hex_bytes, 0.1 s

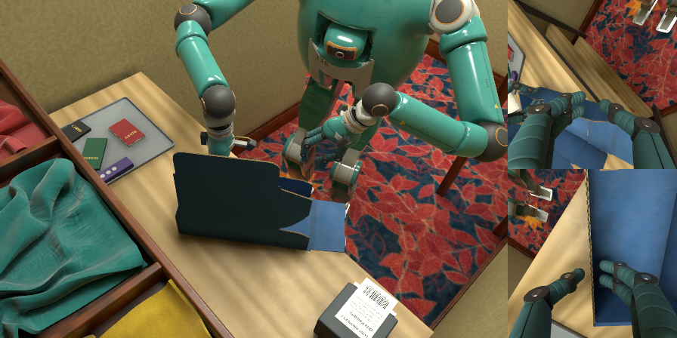R -59 839 674, 0 100 0, -13 0 -99, 20, tips 0 -19 145, 12 19 146, -12 17 146. L 168 802 698, -47 88 7, 87 48 -13, 19, tips 0 19 145, 12 -17 146, -12 -18 147. Base. Camera 1669, 2 77 63, 100 -2 0

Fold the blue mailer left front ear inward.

800800800800800800E548008138008007EE8008007E5800800800800800800800D8C800800800800800800800800800800800800
